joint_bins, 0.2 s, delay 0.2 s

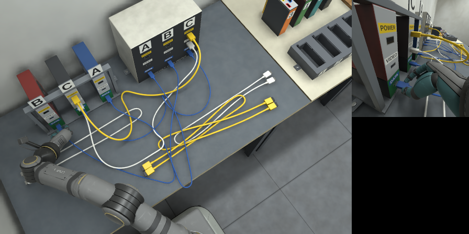R joints -21 51 16 62 -70 74 160, 644 159 46, 66 0 -75, 1 -100 1, 4, tips 12 27 105, 18 49 106, 6 38 52. Torso joints 443. Base. Camera 91 40 1127, 32 -21 -92, -55 -84 0

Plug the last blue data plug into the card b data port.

128 128 128 128 128 128 128 0 129 130 127 129 126 127 128 128 128 128 128 128 128
